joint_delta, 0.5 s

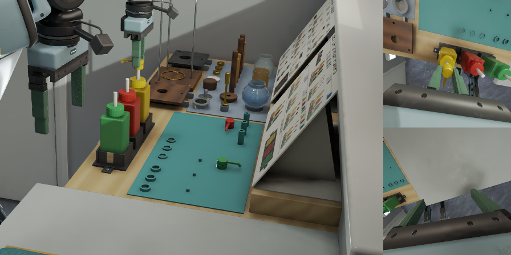R joints 138 53 -85 109 -70 107 -121, 443 -264 309, 0 0 -100, 0 -100 0, 110. L joints 149 78 -110 136 103 -93 62, 343 331 196, 0 0 -100, 9 -100 0, 25. Torso joints 408. Base. Camera 887 -1062 717, -24 87 -43, 95 30 6

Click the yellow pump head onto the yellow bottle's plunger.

R500499500499500500500500 L483506491506479514498490 B500500500
